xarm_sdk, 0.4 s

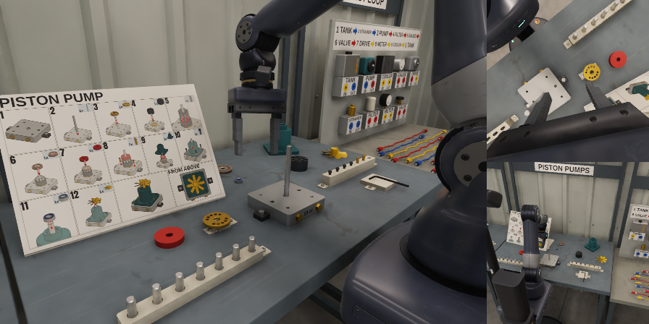R 420 94 159, -18 14 -97, 34 94 8, 69. Base. Camera -19 519 352, 70 -62 -34, -66 -75 1
arm.set_servo_cartesian([419.7, 94.4, 158.6, 175.4, -12.3, 161.2])
arm.set_gripper_position(533)
base.move(0.0, 0.0, 0.0)

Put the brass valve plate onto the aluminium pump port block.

arm.set_servo_cartesian([436.2, 172.6, 80.1, 178.7, -26.0, 143.3])
arm.set_gripper_position(618)
base.move(0.0, 0.1, 0.0)
